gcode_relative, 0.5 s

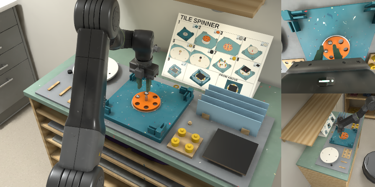R 625 149 83, 0 1 -100, 0 -100 -1, 31. Base. Camera -212 -374 888, 64 41 -65, 53 -85 -1

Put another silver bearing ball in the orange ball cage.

G91 G1 X-63.9 Y82.6 Z10.6
